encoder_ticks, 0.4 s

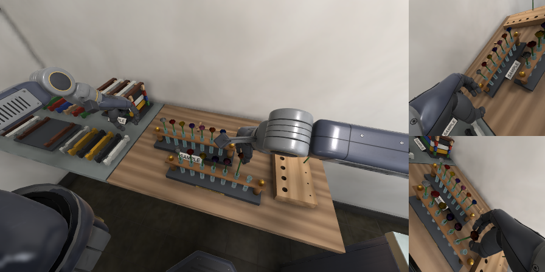R joints 27 101 -84 115 68 -80 72, 421 -12 231, -1 -3 -100, 94 34 -2, 24, tips 15 28 124, 23 68 125, 6 66 125, -10 40 65, -21 39 58. L joints 91 98 -87 94 113 -58 -26, 450 410 228, 0 0 -100, -91 42 0, 32, tips 14 -23 124, 24 -70 125, 6 -70 125, -10 -40 66, -22 -39 59. Torso joints 546. Base. Camera 110 23 627, 66 19 -73, 27 -96 0
2350,3198,1093,3360,2820,1140,2869,24,15,28,124,23,68,125,6,66,125,-10,40,65,-21,39,58,3086,3162,1058,3118,3337,1384,1752,32,14,-23,124,24,-70,125,6,-70,125,-10,-40,66,-22,-39,59,546,0,0,2048

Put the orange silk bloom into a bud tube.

2340,3145,1009,3357,2743,1180,2892,22,15,29,124,23,68,125,6,65,125,-10,40,65,-21,39,58,3086,3162,1059,3118,3337,1383,1752,32,14,-23,124,24,-70,125,6,-70,125,-10,-40,65,-21,-39,59,546,0,0,2048
